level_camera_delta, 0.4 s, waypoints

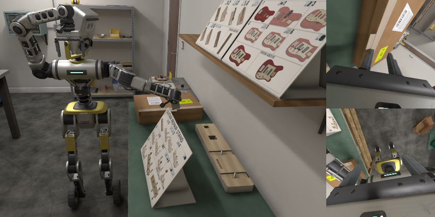R -470 271 1214, 0 100 0, -99 0 -13, 110. L 86 610 1397, -1 58 81, -30 -78 55, 36. Base. Camera 783, 2 42 91, 100 -4 0

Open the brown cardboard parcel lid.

R500500500 L511532497517526514500 B500500500
